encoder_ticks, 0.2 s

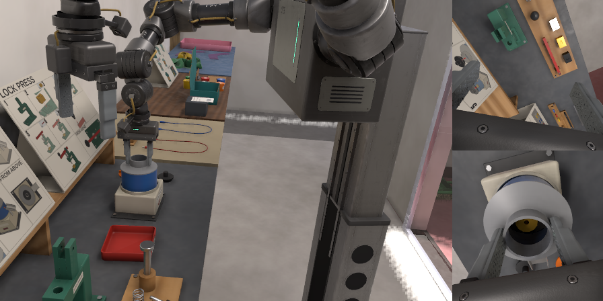R joints 85 23 -116 97 -63 -8 -97, 490 -189 159, 0 0 -100, 99 -16 0, 53. L joints 134 34 -137 100 -66 32 -173, 532 341 468, 0 0 -100, -64 77 0, 110. Torso joints 891. Base. Camera 410 965 685, -14 -91 -39, -99 13 7
3012,2314,733,3155,1329,1956,939,53,3572,2437,489,3180,1301,2408,83,110,891,0,0,2048

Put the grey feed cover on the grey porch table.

3034,2322,742,3189,1310,1964,962,47,3573,2437,489,3182,1301,2407,84,110,891,0,0,2048
